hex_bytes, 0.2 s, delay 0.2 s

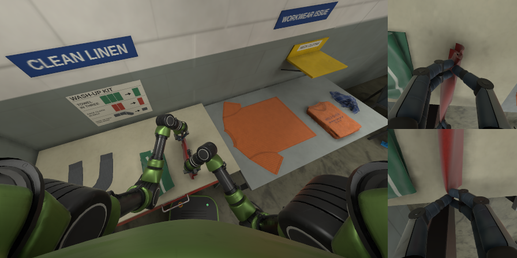R -7 764 197, 0 100 0, 93 0 37, 0, tips 0 -10 144, 12 2 146, -12 1 146. L -81 763 414, 0 100 -1, 93 0 37, 0, tips 0 8 145, 12 -6 146, -12 -6 146. Base. Camera 1746, 0 84 53, 100 0 0

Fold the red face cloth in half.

8058687A67F68187E4FFF8008008008008008008008008007FC852806800800800FFF800800800800800800800800800800800800
